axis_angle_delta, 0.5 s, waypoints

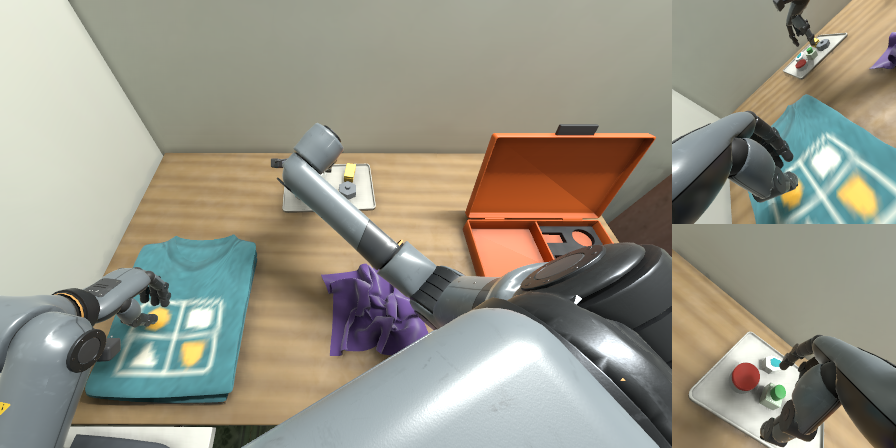R 621 -251 94, 1 -1 -100, 89 -45 2, 48, tips 16 2 123, 27 90 125, 6 44 74, -13 40 67. L 437 165 127, -2 1 -100, -81 58 2, 14, tips 17 -31 124, 25 -62 125, 6 -62 125, -14 -63 121. Base. Camera 115 -35 654, 51 -28 -81, -47 -88 0

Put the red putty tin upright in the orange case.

right position: 4.1 2.8 0.2; rotation: 0.17 -0.06 0.98 2.4; gripper: 4.8; thumb: 0.0 -0.1 0.0; index: 0.0 0.0 0.0; middle: 0.0 0.0 0.0; ring: 0.0 0.0 0.0
left position: 0.0 0.0 0.0; gripper: 1.4; thumb: 0.0 0.0 0.0; index: 0.0 0.0 0.0; middle: 0.0 0.1 0.0; ring: 0.0 0.0 0.0
base: 0.0 0.0 0.0
